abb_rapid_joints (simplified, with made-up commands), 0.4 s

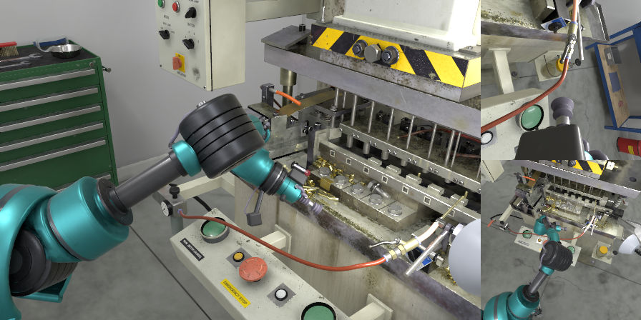R joints -10 127 2 88 -113 79 -129, 379 -585 140, -6 -85 -52, -47 -44 77, 40. Torso joints 441. Camera -397 -544 653, 87 14 -47, 15 -99 0
MoveAbsJ [-9.9,126.8,1.6,87.8,-113.0,78.7,-129.0], v10, fine, tool0;
g_MoveTo 40.0;
Set_torso [441.3];

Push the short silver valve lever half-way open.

Stop;
